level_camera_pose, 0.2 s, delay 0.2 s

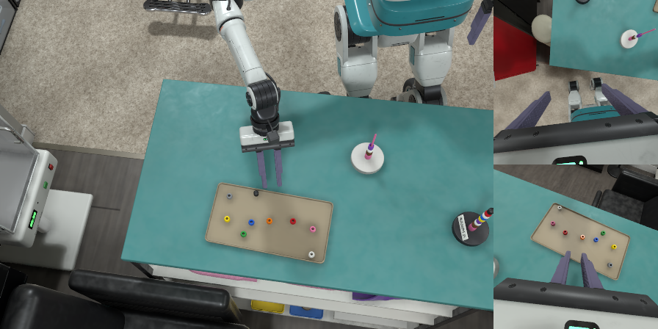R -19 1309 499, 6 87 -49, -100 1 -10, 26. L 529 1085 771, 0 100 0, -99 0 -14, 128. Base. Camera 2194, -6 92 39, 100 6 0
R495827375506587451400501490026 L632771443500600500401500486128 B500500500

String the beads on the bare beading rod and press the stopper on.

R476831362500587450400500500026
